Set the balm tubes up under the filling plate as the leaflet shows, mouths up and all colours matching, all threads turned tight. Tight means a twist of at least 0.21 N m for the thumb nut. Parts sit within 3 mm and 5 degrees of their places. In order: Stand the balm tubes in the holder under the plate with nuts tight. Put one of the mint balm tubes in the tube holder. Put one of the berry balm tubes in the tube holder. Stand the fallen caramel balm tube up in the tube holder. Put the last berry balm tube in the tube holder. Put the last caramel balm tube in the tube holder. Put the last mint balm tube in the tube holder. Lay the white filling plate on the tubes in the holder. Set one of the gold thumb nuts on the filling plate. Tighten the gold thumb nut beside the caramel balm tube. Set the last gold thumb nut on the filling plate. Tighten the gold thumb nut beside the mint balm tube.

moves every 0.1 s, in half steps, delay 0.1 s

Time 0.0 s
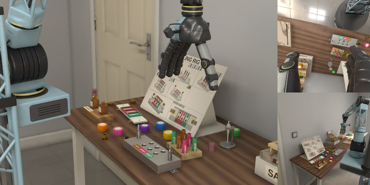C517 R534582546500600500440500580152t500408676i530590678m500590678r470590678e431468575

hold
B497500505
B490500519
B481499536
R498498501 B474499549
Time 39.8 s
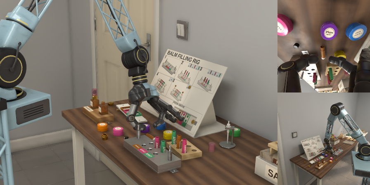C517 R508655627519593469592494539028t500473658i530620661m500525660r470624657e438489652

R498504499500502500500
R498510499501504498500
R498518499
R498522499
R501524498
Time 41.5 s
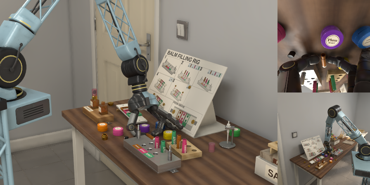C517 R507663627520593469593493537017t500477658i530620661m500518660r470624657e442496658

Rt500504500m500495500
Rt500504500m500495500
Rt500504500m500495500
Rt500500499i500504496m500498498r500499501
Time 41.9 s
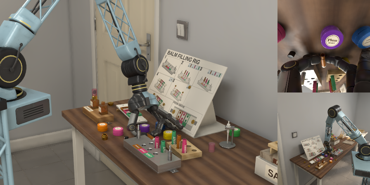C517 R507663627520593469593493537010t500480659i530620661m500514661r470624657e442496658

Rt500502498i500502499m500495496r500495504
Rt500503497i500497502m500493495r500493506
Rt500502498i500494505m500495497r500492506
Rt500500499i500492506m500498499r500492506
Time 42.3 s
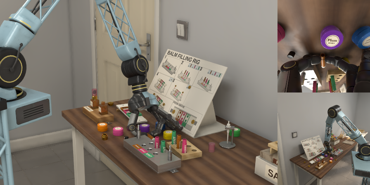C517 R507663627520593469593493537010t500480657i530619662m500513660r470619661e442496658

Rt500501500i500492506m500497499r500492506
Rt500502499i500495504m500496498r500492505
R499502498499500502500i500496503r500492505
Rt500503498i500495503m500495497r500492505
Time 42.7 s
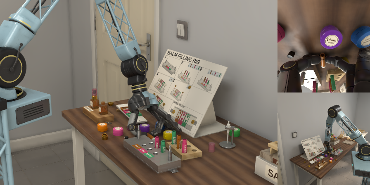C517 R508663627521593470593492537010t500480657i530615666m500513660r470609668e442495658

Rt500504498i500494504m500494497r500492504
R498500499i500492505r500492504
R498488499t500505499m500493497r500493504
R498476499i500492505r500495503
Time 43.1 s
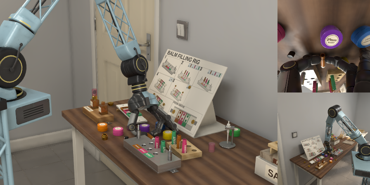C517 R507663627520593470593492537009t500480657i530613666m500513659r470600673e442495657

R501464498i500492505m500492497r500496502
R501454498t500503499i500492505m500494497
R501430498t500501499i500494503m500496498r500502499e465450450
R503410488i500499500r500507497e456440435
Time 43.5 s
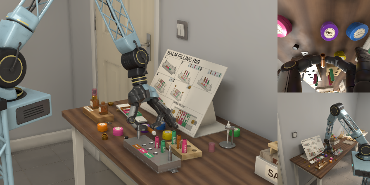C517 R507652627520593469593493537009t500480658i530602673m500513660r470595676e436487650

R518418453t500502499i500502498r500508496
R532444418t500503499m500495498
R544474392i500499500m500494497r500501500
R547490382t500504499i500496502r500496502
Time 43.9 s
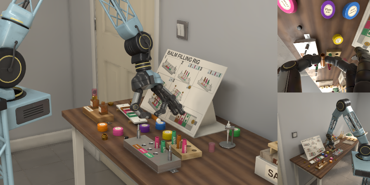C517 R513639611520593470593493537009t500480658i530603672m500513660r470603672e434479635

R543498388502502501500t500504498i500494503m500493496r500494503e542506450
R539500401506502502500i500495503e536508454
R526500433512502503500t500502499i500498501m500496498r500498501e528502446
R515500465517502505500i500504498r500503498e519494437
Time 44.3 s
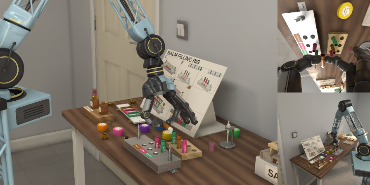C517 R521639592518595472593493536009t500480658i530597675m500513660r470598675e441480626

R508498479519502506500i500507497r500506497e513492435
R505498483519504506500i500507497r500507497e511494434
R508498481521504506500i500504498r500505497e511496432
R509500478525504507500i500502499e514500431
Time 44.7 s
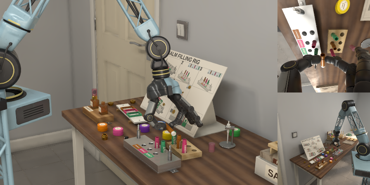C517 R523638587512598487594492532009t500480658i530605672m500513660r470605672e445478609

R509500476525504507500i500501499e516504432
R509500476527504508500t500503499i500498501m500495497r500498501e517508434
R508500471533506510500i500496502m500494497r500495503e526514433
R512500466538506511500t500504498i500494503m500493496r500494504e535522431
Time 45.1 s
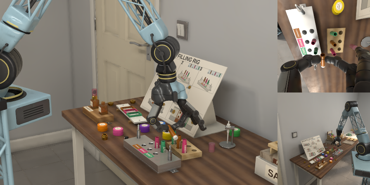C517 R524638583507600504596492528009t500480658i530604672m500513660r470604671e448479599

R515500463540506512500t500505498i500494503m500492496r500493504e539530424
R515502463540506512500i500494503
R513502462542506512500m500491495r500496502
R514502460544506513500i500497501
